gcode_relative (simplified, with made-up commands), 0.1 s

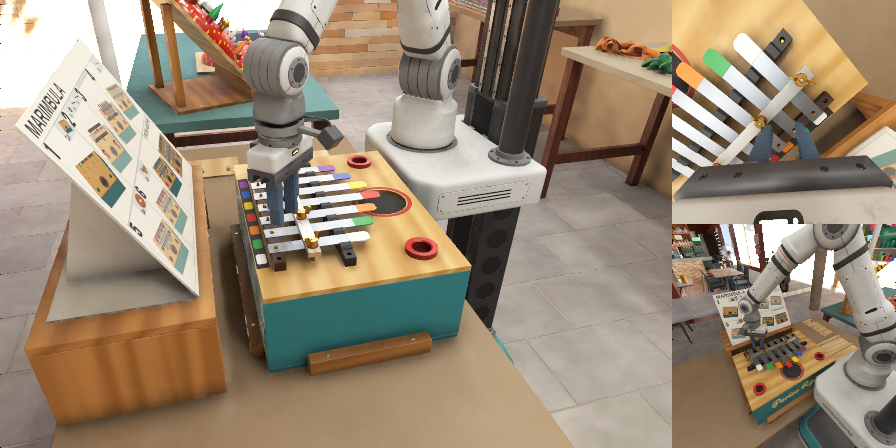R 458 315 204, 0 0 -100, 70 72 0, 32. Base. Camera 593 983 609, -26 -80 -53, -95 31 1

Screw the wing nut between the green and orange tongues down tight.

G91 G1 X-5.8 Y-4.9 Z-0.1 A0.1 B-0.2 C2.9 S31.9
